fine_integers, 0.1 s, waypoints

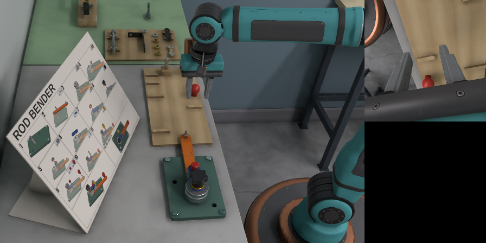R 532 -22 106, 0 1 -100, 97 26 0, 41. Camera 517 1015 899, 4 -75 -66, -99 -12 9
53188,-2203,10555,-19110,-24870,-147,4088

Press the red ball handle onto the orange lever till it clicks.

54263,-10224,9660,-19164,-24899,27,4088
